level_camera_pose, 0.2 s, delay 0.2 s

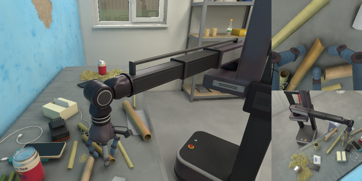R -112 475 470, 0 100 0, -69 0 -73, 51, tips 0 -34 147, 29 17 147, -29 17 147. Camera 1295, 0 42 91, 100 0 0
R472619367500600500431500427051t500500500i500500500m500500500

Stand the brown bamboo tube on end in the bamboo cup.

R472620367500600500431500427047t500504500i497498500m504498500
